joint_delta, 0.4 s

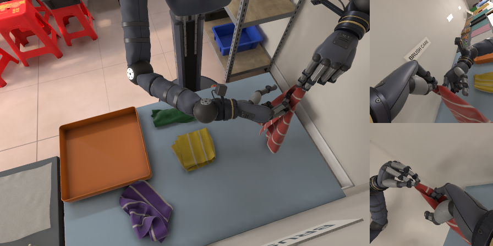R joints 38 14 -36 81 107 -46 22, 555 88 320, -41 91 0, 91 41 0, 27, tips 15 26 124, 24 67 125, 6 68 125, -10 40 66, -22 39 60. L joints 70 48 -55 102 88 -50 -7, 590 104 399, 25 -35 -90, -53 73 -43, 0, tips 14 -39 125, 23 -46 124, 5 -47 126, -10 -43 56, -22 -42 50. Torso joints 764. Base. Camera 829 -262 847, -44 10 -89, 28 96 -3

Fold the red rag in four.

R478497499476524495445499t500500500i500500500m500499500r500500501l500500500 L500500500500500500499500t502481493i499504498m501507495r500501500l500500500 B500500500
